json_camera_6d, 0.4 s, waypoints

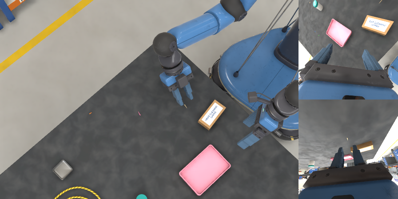R 120 -5 1331, 32 73 60, 84 -51 18, 30. L 304 105 1224, -49 54 68, 35 -60 73, 94. Base. Camera 1312, 0 -33 -94
{"right": {"position": [0.120, -0.005, 1.331], "rotation": [-0.437, -0.445, 0.782, 0.840, -0.514, 0.177], "gripper": 0.030}, "left": {"position": [0.304, 0.105, 1.224], "rotation": [-0.799, -0.592, -0.106, 0.345, -0.596, 0.725], "gripper": 0.094}, "base": [0.000, 0.000, 0.000]}

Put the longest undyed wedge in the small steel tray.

{"right": {"position": [0.127, 0.014, 1.351], "rotation": [-0.447, -0.463, 0.765, 0.839, -0.514, 0.179], "gripper": 0.030}, "left": {"position": [0.304, 0.105, 1.224], "rotation": [-0.799, -0.592, -0.106, 0.345, -0.596, 0.725], "gripper": 0.094}, "base": [0.000, 0.000, 0.000]}
